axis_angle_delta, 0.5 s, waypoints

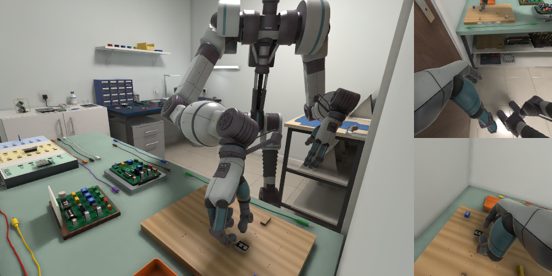R 768 -143 39, 20 27 -94, 80 -60 0, 9, tips 24 37 133, 26 79 135, 9 54 93. L 256 187 50, -40 -26 -88, -91 25 34, 119, tips 21 14 152, 30 -130 154, 6 -130 154. Base. Camera 1132 -182 376, -95 -8 -31, -9 100 2

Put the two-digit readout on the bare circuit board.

right position: 1.0 1.0 -0.9; rotation: 0.29 0.36 -0.89 0.1; gripper: 0.9; thumb: 0.0 0.0 0.0; index: 0.0 0.0 0.0; middle: 0.0 0.0 0.0
left position: 0.0 0.0 0.0; rotation: 0.86 -0.47 -0.19 0.8; thumb: 0.0 0.0 0.0; index: 0.0 0.0 0.0; middle: 0.0 0.0 0.0
base: 0.0 0.0 0.0
